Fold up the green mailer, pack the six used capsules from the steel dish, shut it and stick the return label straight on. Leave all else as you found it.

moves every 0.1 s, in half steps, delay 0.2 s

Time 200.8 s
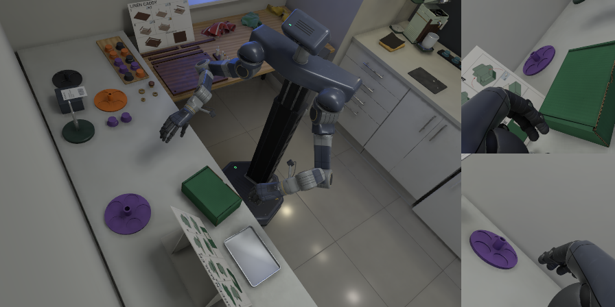C552 R480786486470587462446451431096t515488623i521606624m504607625r487606621l473603603e517773602 L577785411482598499598518504021t515471625i524435625m506435625r490460566l479461559e657789447

R504500498500500500500
hold
R503498501
hold
L503498503
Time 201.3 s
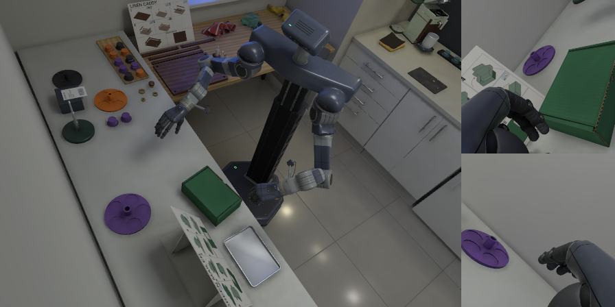C552 R478786488470587460447450431096t515488623i521606624m504607625r487606621l473603603e517772603 L577785411482598499598518504021t515471625i524435625m506435625r490460566l479461559e657789447

hold
hold
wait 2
Ri501500500m501500500r500492501l499500500
Rr500467497l501480506
Ri502500500m502500500r502441474l505449498
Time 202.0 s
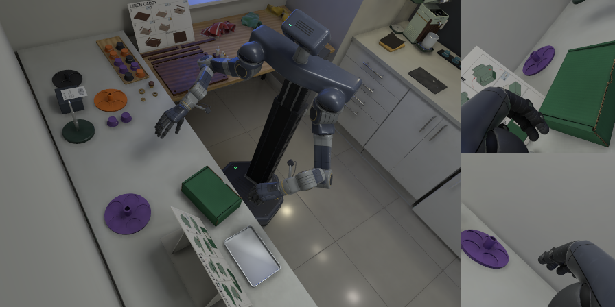C552 R478786488470587460447450431096t515488623i521606624m504607625r487604622l472603603e517772603 L577785412482598499598518504021t515471625i524435625m506435625r490460566l479461559e657789447

Rm502500500r503447449l507439471
Rr505473455l505463454
Rr501496476l502489464
Rr500499494l500501483
Rr500500495
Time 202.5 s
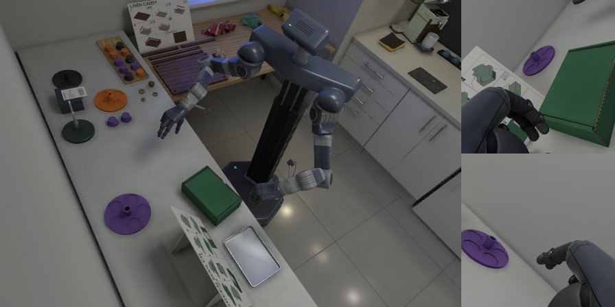C552 R478786488470587460447450432096t515488623i523604625m506607625r490540571l478539566e517772603 L577785411482598499598518504021t515471625i524435625m506435625r490460566l479461559e657789447

Rl501500497
hold
hold
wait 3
B501494500
B504482501
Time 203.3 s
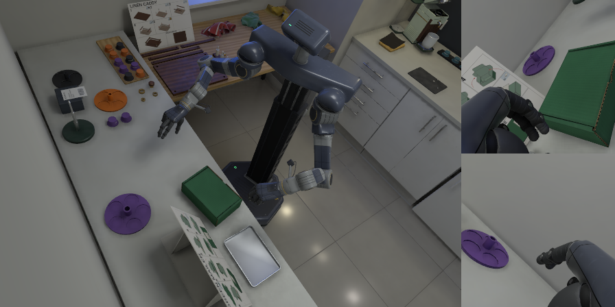C552 R478786488470587460447450431096t515488623i523604625m506607625r490540566l479539559e517772603 L577785411482598499598518504021t515471625i524435625m506435625r490460566l479461559e657789447

B508467501
L490498507499500498500 B510456501
B511448501
B512446502
B512448502
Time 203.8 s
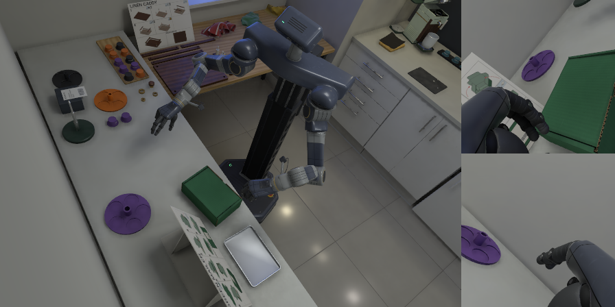C552 R464786494470587461447450431096t515488623i523604625m506607625r490540566l479539559e499772611 L563785418482598500598518504021t515471625i524435625m506435625r490460566l479461559e640789455

B510456502
B508467501
B505480500
hold
hold
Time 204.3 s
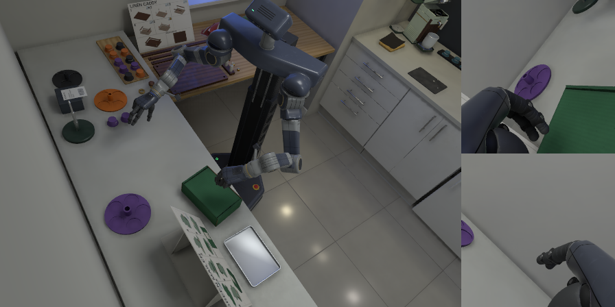C552 R441786504470587460447450431096t515488623i523604625m506607625r490540566l479539559e479773619 L541785429483599499598517504021t515471625i524435625m506435625r490460566l479461559e621789465

hold
hold
hold
hold
hold
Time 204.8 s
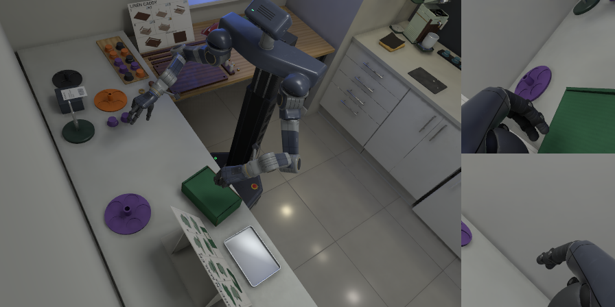C552 R442785504470587460448450431096t515488623i523604625m506607625r490540566l479539559e479772619 L542785428482598499598518505021t515471625i524435625m506435625r490460566l479461559e621789465

hold
hold
hold
hold
hold
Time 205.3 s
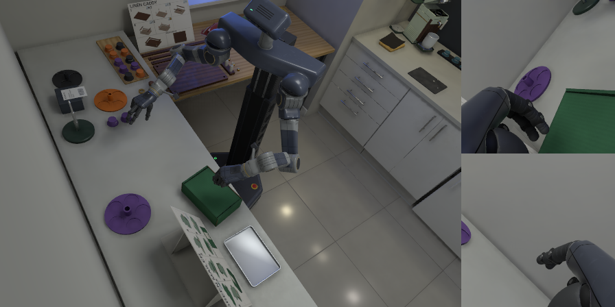C552 R441786504470587460448450431096t515488623i523604625m506607625r490540566l479539559e479772619 L541785428483598499598517504021t515471625i524435625m506435625r490460566l479461559e620789465

hold
hold
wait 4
R473502533500506500500t500514502i500492501m500491500
R443506564500512500500t500517502i500488501m500488500
R431506578498514501500t500515501m500488500
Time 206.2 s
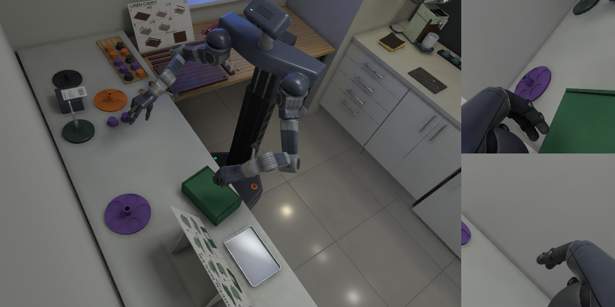C552 R441786504470587460447450431096t515488623i523603625m506606625r490540566l479539559e480772621 L541785428483598499598517504021t515471625i524435625m506435625r490460566l479461559e620789465

R433506577499514503500t500511500m500488500e523466544
R433506577499512503500t500511500i501494499m500488500e519460540
R434506574498512501500t500513500i501492499m500488500e516462532
R434506574500514500500t500511500i500491500m500488500e512462528
R434504574500514500500t500509500i500489500m500488500e497434528
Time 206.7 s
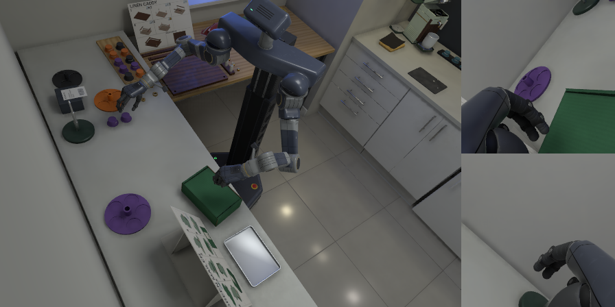C552 R421788525464586464439449439059t515512625i524588626m506585625r490540566l479539559e487762633 L541785429483598499598517504021t515471625i524435625m506435625r490460566l479461559e620789465

R434504574499514503500t500507500i500488500m500489500e487410525
R434506574499514503500t500503500i500488500m500495500e487420516
R434506574500514500500t500503500i500494500m500497500e493446509
R434506574500514500500t500503499i500499499m500498499e495466504
R436504573499514503500t500501500i500499500m500499500e493478499
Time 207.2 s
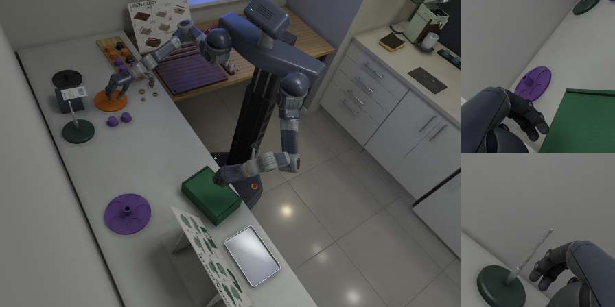C552 R402790546459585468432448448031t515524625i524570626m506570625r490540566l479539559e485743639 L541785428483598499598517504021t515471625i524435625m506435625r490460566l479461559e620789465

R436506573499514503500e489480496
R435508572500514500500t500499500e486482493
R435510567500512500500
R440516552501510502500
R444526533501508502500
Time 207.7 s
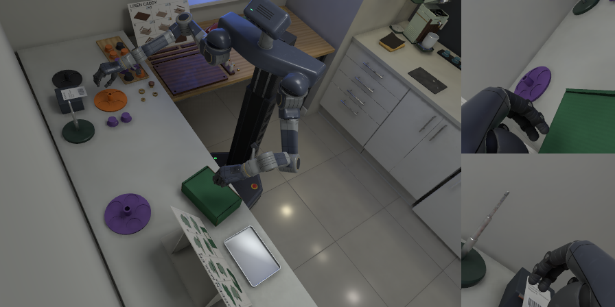C552 R383792566455585473426448457029t515525625i524569626m506569625r490540566l479539559e482737637 L541785429483598499598517504021t515471625i524435625m506435625r490460566l479461559e620788465

R454538509
R466540491
R483524490
R497506497
hold
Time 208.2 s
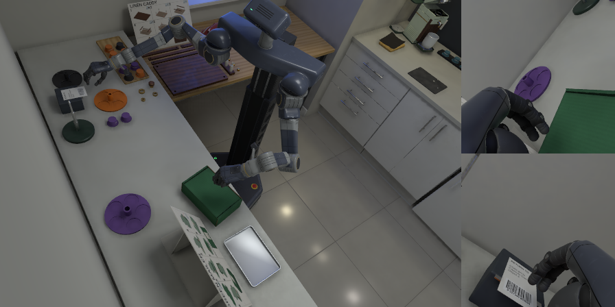C552 R369801570454585475425447460029t515525624i524569626m506569625r490540566l479539559e474741630 L541785428483599499598517504021t515471625i524435625m506435625r490460566l479461559e620788465

hold
hold
R502498499500502500500
R499504498495502509500
R492518497488500523500
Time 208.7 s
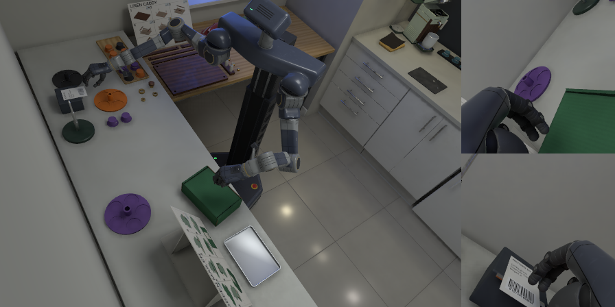C552 R369801570453585476425447460029t515525624i524569626m506569625r490540566l479539559e474742630 L541785429483598499598517504021t515471625i524435625m506435625r490460566l479461559e620788465

R489530500485500530500
R487534501483500531500
R491526499487502525500
R499512498
R503500501
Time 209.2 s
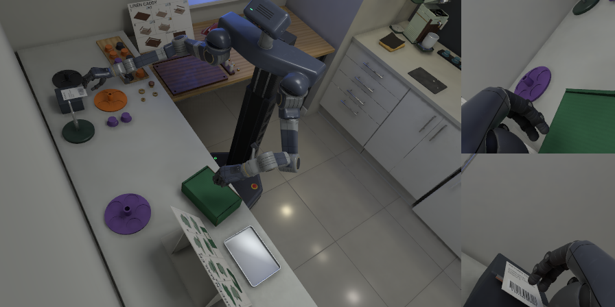C552 R365807570436570467438428468029t515525624i524569626m506569625r490540566l479539559e482770624 L541785429483598499598517504021t515471625i524435625m506435625r490460566l479461559e620788465

R503496501499500503500
hold
hold
R489502494t500505500i500494500m500495500
R477508488
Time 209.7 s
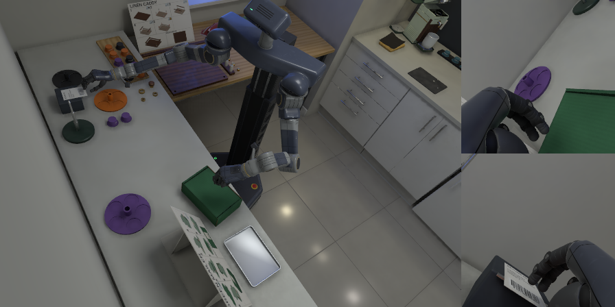C552 R365808569434567466441425470029t515525624i524569626m506569625r490540566l479539559e482772623 L541785429483598499598517504021t515471625i524435625m506435625r490460566l479461559e620788465

R477506488t500505500i500493500m500495500
R486500493t500504500i500493500m500495500
R495498498500500500500t500504500i500493500m500495500
Rt500504500i500493500m500494500
Rt500505500i500493500m500494500
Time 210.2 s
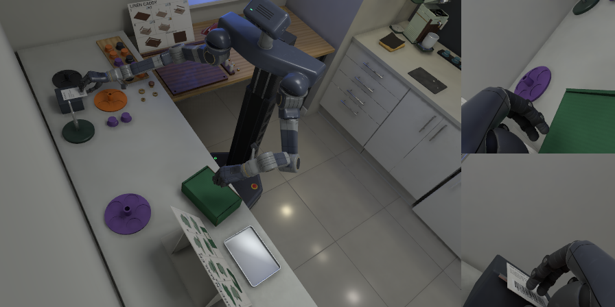C552 R360810567434567466441425470014t515531624i524559626m506561626r490540566l479539559e477771618 L541785428483599499598517504021t515471625i524435625m506435625r490460566l479461559e620788465

Rt500505500i500494499m500494500
Rt500505500i499497499m500494500
Rt500503499i499495498m500499499
Rt500508497i498494498m500497498r500500499
R502498499t500509497i499493498m500497497r500500497l500501498
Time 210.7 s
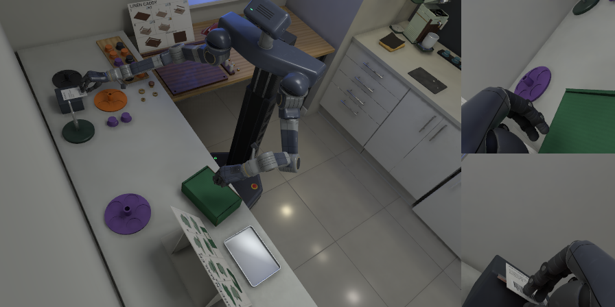C552 R360809567434567466441425470005t515534626i524553626m506554627r490540566l479539559e477771618 L541785429483598499598517504021t515471625i524435625m506435625r490460566l479461559e620788465

R503482501496500506500
R503464501495500513500t501508498r500500497l500500497
R504438500492500517500t501507498i498493498m499498500r500500497l500500498
R507416501493500514500t501507498i497493498m499498500l501501498
R511400506499500503500t501508497i498494497m500496498r500500497l501501498
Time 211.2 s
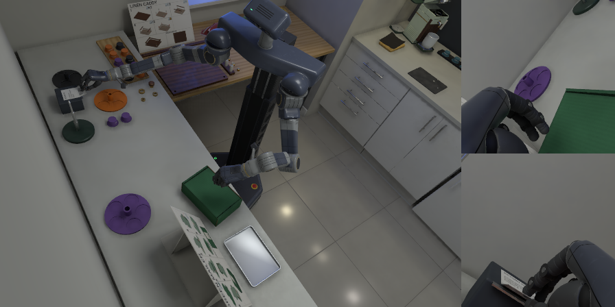C552 R359804567430561464445421472000t515538624i525551626m506552624r490540563l479539556e479773619 L541785428483599499598517504021t515471625i524435625m506435625r490460566l479461559e620788465

R514400507503500492500t502510497i498494498m500494498l500501498
R511438504503500492500r500500497l500500498
Rm499495498l500500498
Rr499501498l500501498
hold
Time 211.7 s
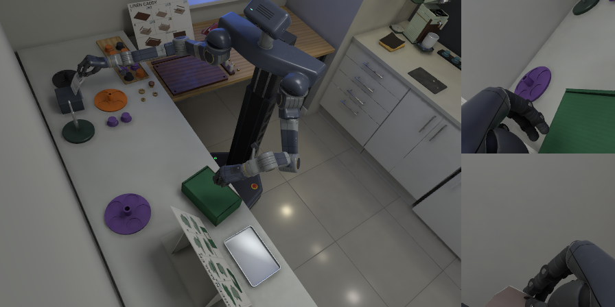C552 R362784568430561464445421472000t515538624i524549625m506551625r491540559l479540553e480763627 L541785429483598499598517504021t515471625i524435625m506435625r490460566l479461559e620788465

hold
Rt502509497m500496497r500501499
R505496502
R507494501
Rr500502499l500500499
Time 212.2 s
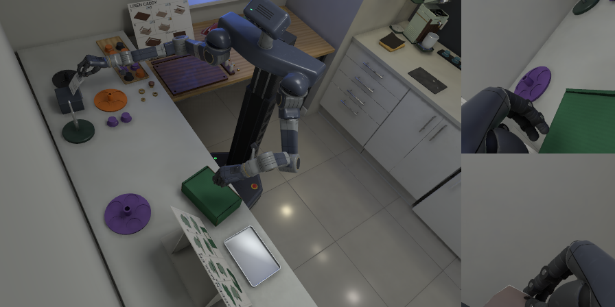C552 R361784568430561464445421472000t515538624i524549625m506551624r490542557l478542552e481764627 L541785429483598499598517504021t515471625i524435625m506435625r490460566l479461559e620788465

hold
hold
hold
Re495488504
hold
Rm500495497e492476506
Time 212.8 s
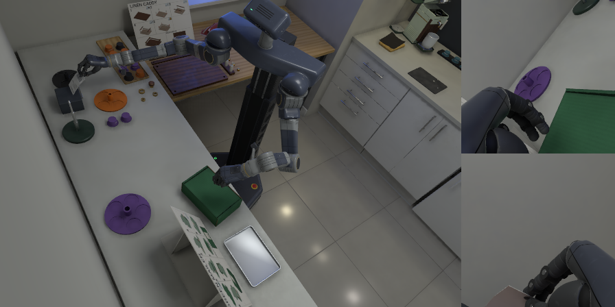C552 R362783568430561464445421472000t515539624i524549625m506551624r490543556l478542551e480762628 L541785428483598499598517504021t515471625i524435625m506435625r490460566l479461559e620789465

Re488468507
Re487468506
Re486466504
Re486466502
Re486460502
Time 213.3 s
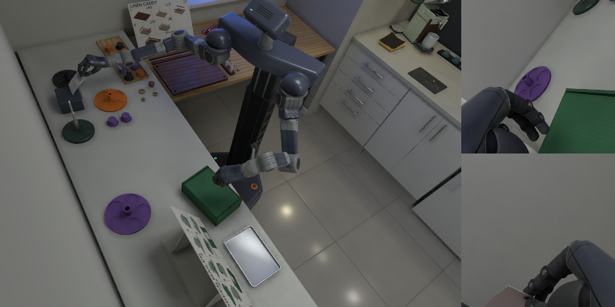C552 R362783568430561464445421472000t515538624i524549625m507551624r490543556l478542551e478755630 L541785429483598499598517504021t515471625i524435625m506435625r490460566l479461559e620789465

Re482454499
Re478450494
R518494507502500499500e491448504
R552482525503500497500e530452535
R582474528502498495500e560470553
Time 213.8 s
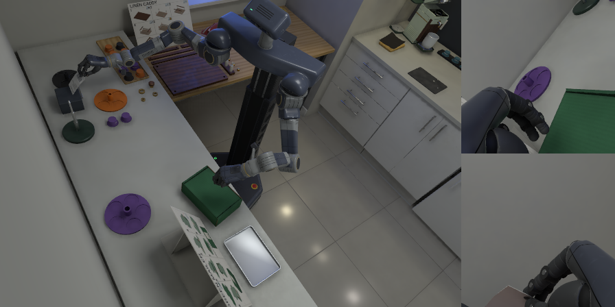C552 R362783568430561464445421472000t515538624i524549625m507551624r490543556l478542551e474742630 L541785428483598499598517504021t515471625i524435625m506435625r490460566l479461559e620788465

R594474501500494496500t502508498m499494497e553464542
R588480466501492497500e524444520
R573492436502490499500e502462504
R558498416502488499500e489490496
R552500408501488497500e480500489
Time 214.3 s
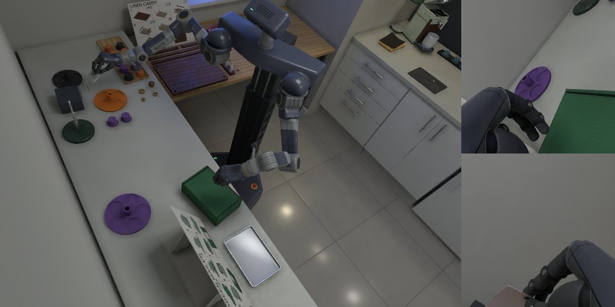C552 R383778567433564462444423469000t515538624i524549625m506550624r490543556l478542551e484731639 L541785429483598499598517504021t515471625i524435625m506435625r490460566l479461559e620788465

R553498410499488498500e472496481 Le499500498
R553498412500488500500e468494477 Le498500496
R552498412500488500500e463496470
R551498411500488500500e459494465
R553498412500488500500e457494462 Le499498498
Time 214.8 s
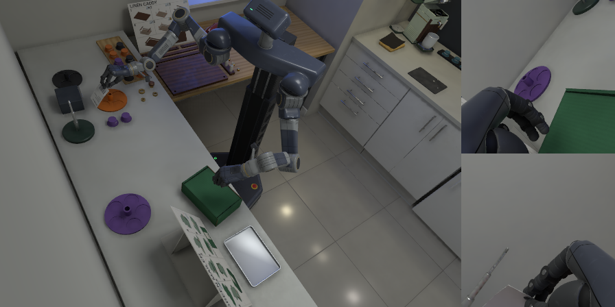C552 R398779542438565456447424462000t515538624i524549625m506550624r490543556l478542551e477730634 L541785429483599499598517504021t515471625i524435625m506435625r490460566l479461559e620788465

R557500415500488500500
R560500417500490500500
R565498419499490498500e463514459
R570498424502490499500
R573498427500492500500
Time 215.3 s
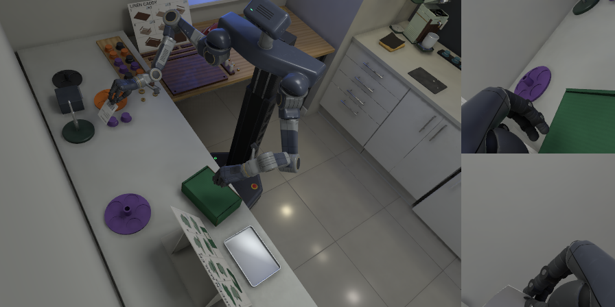C552 R413779518444565450451424457000t515538624i524549625m506550624r490543556l478542551e466731623 L541785428483598499598517504021t515471625i524435625m506435625r490460566l479461559e621788465

R577498430500492500500
R578498434500492500500
R580498437500492500500e466514436
R582498438500492500500
R585498439502492499500
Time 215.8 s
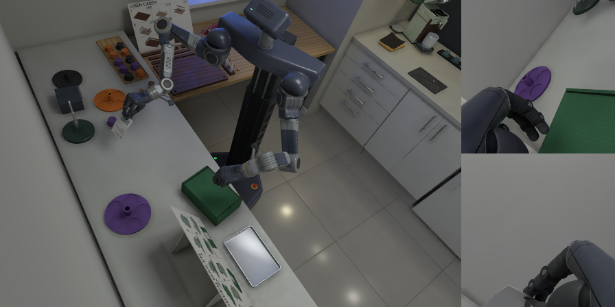C552 R434779498448566446454425453000t515538624i524549625m506550623r490543556l478542551e457735607 L541785428483598499598517504021t515471625i524435625m506435625r490460566l479461559e621789465

R583498440502494499500
R582498438500494500500
R582498438500494500500e487534403
R582500438500492500500e495532402
R582498438500492500500e502532403
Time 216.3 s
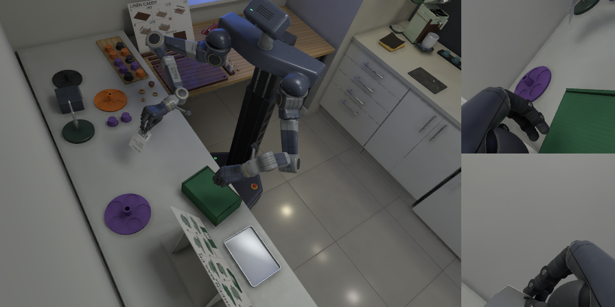C552 R456779481452567443457426449000t515538624i524549625m506550623r490543556l478542551e451743584 L541785428483598499598517504021t515471625i524435625m506435625r490460566l479461559e621789464

R570498450500494500500e511542424
R537498475e509532466
R509498496e503510492
hold
hold
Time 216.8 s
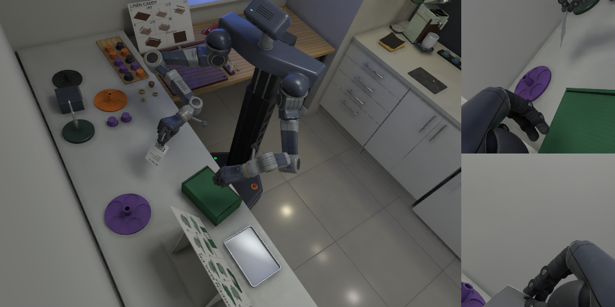C552 R473779468455567441459426447000t515538624i524549625m506550623r490543556l478542551e453751569 L541785428483598499598517504021t515471625i524435625m506435625r490460566l479461559e621789465

R501500502
hold
R500502500
hold
R499500503
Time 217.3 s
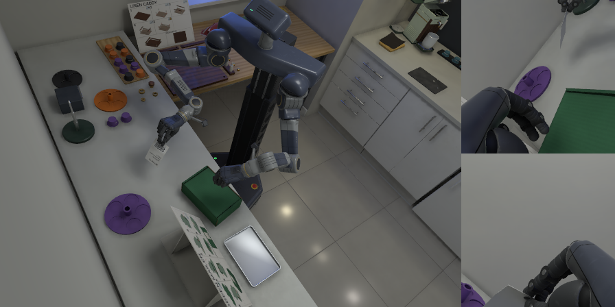C552 R473779468455567441459426447000t515538624i524549625m506550623r490543556l478542551e453751569 L541785428483598499598517504021t515471625i524435625m506435625r490460566l479461559e621789465

hold
hold
hold
B499504499
B498513497
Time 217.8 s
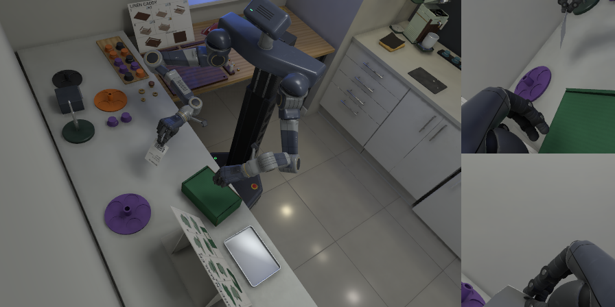C552 R472779468455567441459426447000t515538624i524549625m506550623r490543556l478542551e453751569 L541785428483598499598517504021t515471625i524435625m506435625r490460566l479461559e621789465

B497524494
B496534491
B494543489
B493551487
B493556485
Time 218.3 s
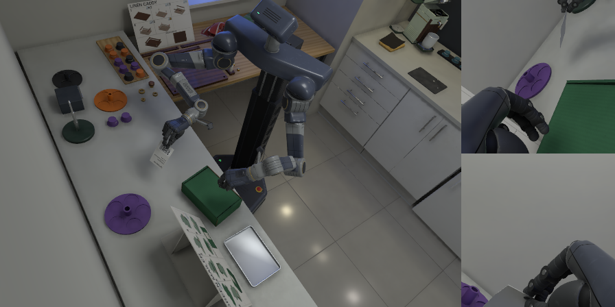C552 R482779464454567442458426448000t515538624i524549625m506550623r490543556l478542551e466751565 L550785422483599500598517502021t515471625i524435625m506435625r490460566l479461559e631789456

B493560484
B492563484
B492563484
B492562484
B492559485
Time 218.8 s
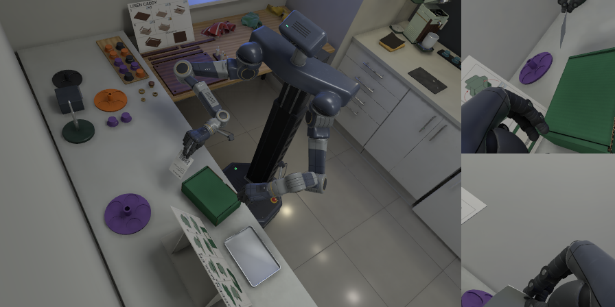C552 R506779452450567445455426451000t515538624i524549625m506550623r490543556l478542551e495751555 L571785407483598501598517496021t515471625i524435625m506435625r490460566l479461559e653789436

B493554486
B494547488
B495538490
B496529492
B497519495
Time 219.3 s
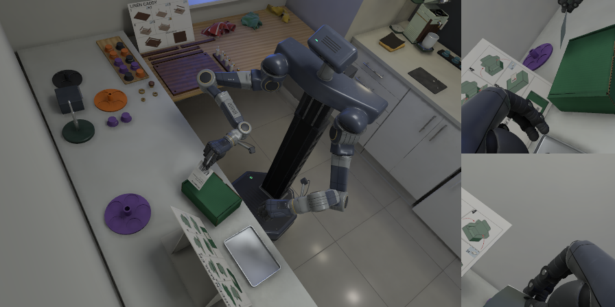C552 R526779441447567448453426453000t515538624i524549625m506550623r490543556l478542551e519751545 L588786392482598502598518491021t515471625i524435625m506435625r490460566l479461559e671789418

B499509498
hold
hold
hold
hold
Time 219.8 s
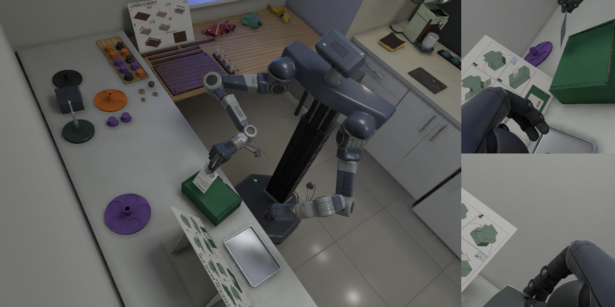C552 R528779440447567448452426453000t515538624i524549625m506550623r490543556l478542551e524751543 L590785390483598502598517490021t515471625i524435625m506435625r490460566l479461559e674789414

hold
R514520487496502500500 L463504516498502496500t500494500i500505500m500505500
R520544476489506500500e520564465 L420508532498504490500
R515552485490504502500e528576484 L403512538499506487500t500494500i500505500m500505500
R510550502492502506500 L405512537498506490500t500495500i500505500m500505500
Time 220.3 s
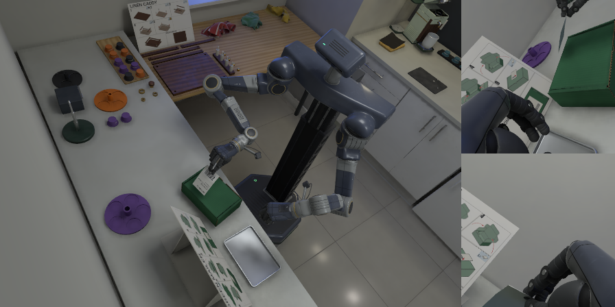C552 R531784437446565447451424457000t515538624i524549625m506550623r490543556l478542551e526758539 L582786393486599502598514488013t515467625i524439625m506439625r490460566l479461559e669786412

R515542515i499495498 L407510538498504490500t500495500i500505500m500505500
R522534521 L408508540498504490500t500495500i500506500m500505500
R519532520 L407508538496504491500t500495500i500506500m500505500
R516534517 L415508535497504493500i500504500m500503500
R514536513 L448506520498502496500t501489496i498506498m500505498r500500499l500500499
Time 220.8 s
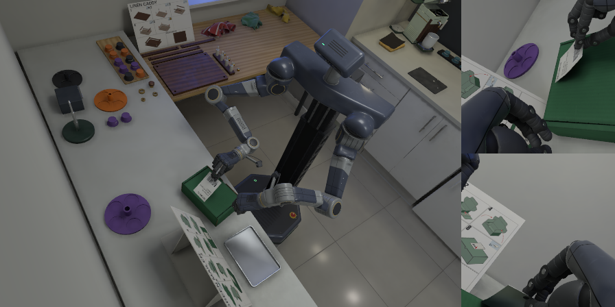C552 R535795440444561445453421460000t515538624i525549625m506550624r490543556l478542551e530768540 L556790403498600501599502483000t515460625i524447626m506446625r490460566l479461559e649777407

R511532510 L483502507t503475489i496512495m499511494r500500497l500500498
R509518507 L503498501500500500500t503472486i496514493m499513492l501500497
R505504502 Lt502482492i498510496m499509496r500500497l501499497
Re496492495 Lt501492497i500505498m501503499r500500497
Lt500502501i500501500m502497502r500500497l500500498
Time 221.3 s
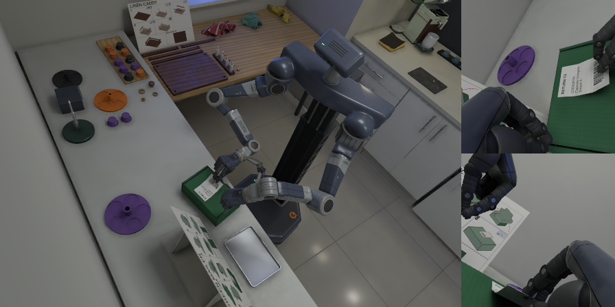C552 R537802442444561445453421460000t515538624i525549625m506550624r490543556l478542551e532771541 L549791405500600500598500482000t514452622i524449625m503452623r490460563l479460556e643774407

Lt499502500r500500497l500500498
Lr500499498
Lr500498499l500499499
Lr500498500l500499500
Lr500499501l500500501
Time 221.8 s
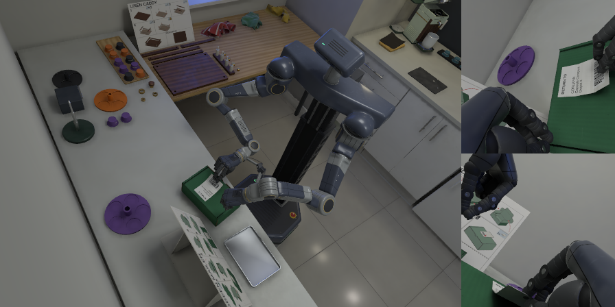C552 R537802442444562445453421460000t515538624i525549625m506550623r490543556l478542551e532770540 L549791405500600500598500482000t516456623i524448626m505450625r490459559l479460554e643774407

hold
hold
L471508528500514500500m500499500
L439518555500526500500e448478511
R501498502 L427522564498530501500t500499499
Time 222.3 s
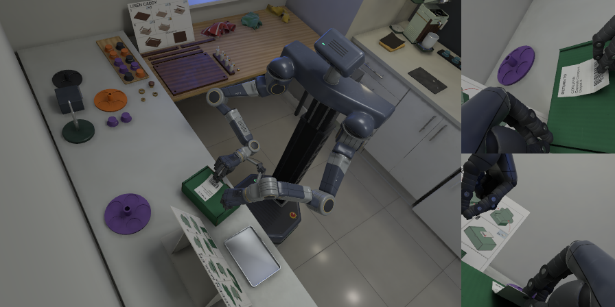C552 R537802442444562445453421460000t515538624i525549625m506550623r490543556l478542551e532770540 L547791407500600500598500478000t515456623i524448626m505450624r490458560l478460554e641773407

L429522563499530503500
L433522562501530502500
L439526557501528502500
L455536543501526502500
L472544527500524500500
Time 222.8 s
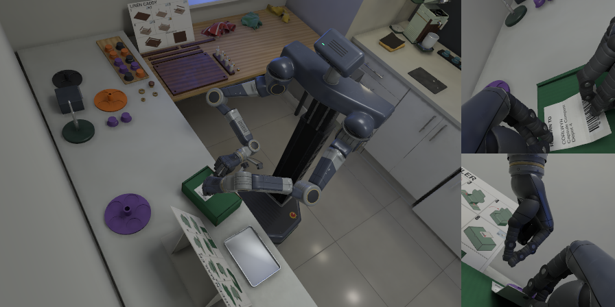C552 R537802442444562445453421460000t516538624i525549625m506550623r490543556l478542551e532770540 L527798424500600500587500452000t516456623i524448626m505450624r490458560l478460554e623766415

L488536512499514503500
R502498499 L500526504499504503500
R502498499 L504520500
L504514500
L504514500
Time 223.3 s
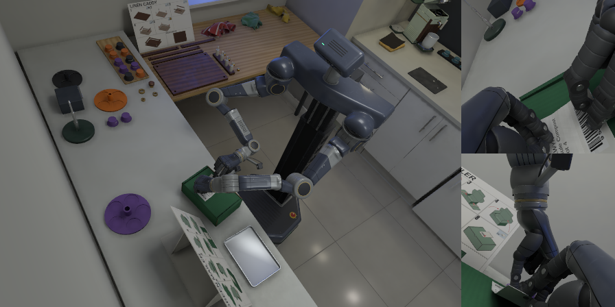C552 R537802442444562445453421460000t515538624i525549625m506550623r490543556l478542551e532770540 L523807428499600500581501442000t516456623i524449626m505450624r490458560l478460554e618766420

L504518498
hold
R502500499
Lt500498499
Lt500499499
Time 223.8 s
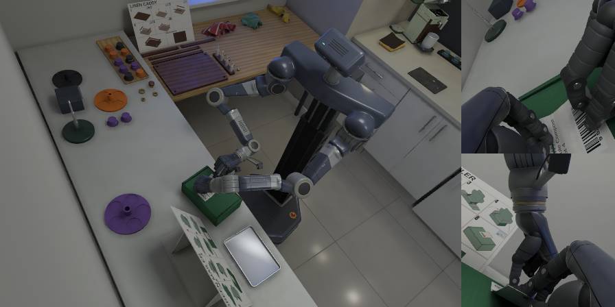C552 R537802442444562445453421460000t515538624i525549625m506550623r490543556l478542551e532770540 L523808428499600501581502442000t515457623i524450625m505450624r490458560l478460554e618766420

Li501499500
Lt500498499
Rt501505499i499497499m500498499
Rt500499500i500501500m500499500
Rt500498500i500501500m500502500
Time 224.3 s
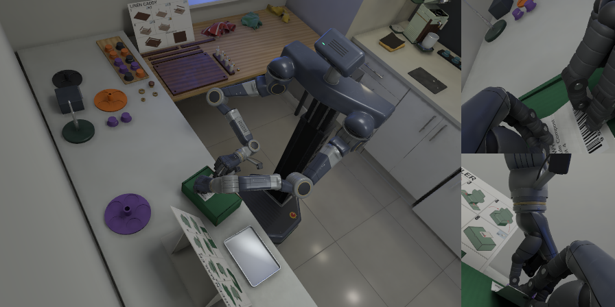C552 R537802442444562445453421460000t515538624i525549625m507550624r490543556l478542551e532770540 L522808428498600501581502442000t515458622i524451625m505450624r490458560l478460554e618766420

Rt500497500i500503500m500503500
Rt500496500i500504500m500504500
Rt500492500i501512501m500509501r500499502l500499501 Lm501500500
Rt500492500i500511500m500508501r500496504l501498505
Ri499508500m500506501r500499505l500499504
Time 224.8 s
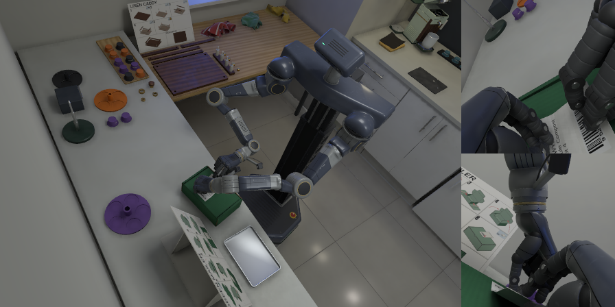C552 R537802442444562445453421460008t515532625i525555625m507555624r490543556l478541551e532770540 L522808428498600501581502442000t515458622i524450625m505449624r490458560l478460554e618766420

Rt500497500m500503501r500499503l501498504
Rt500498499r500501504l501499504
Rt500499499l501500504
R505498502r500500503
R506498504t499501500
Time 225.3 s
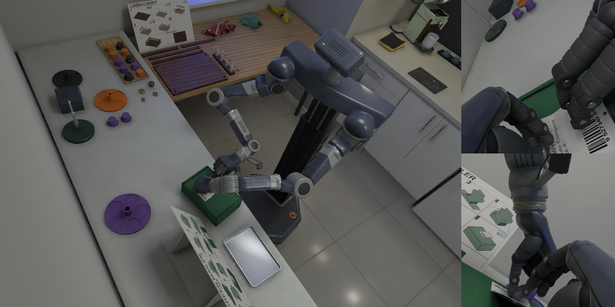C552 R536802442444562445453421460021t515526624i524563625m507562625r490541563l479539558e532770540 L522808428499600501581502442000t515458622i524450625m506450624r490458560l478460554e618766420

R509498505r500499501l500500501
R509498505t499502500r500499501
R509498505m500501500r500499501
R509498507r500500501
R509496507t500501500
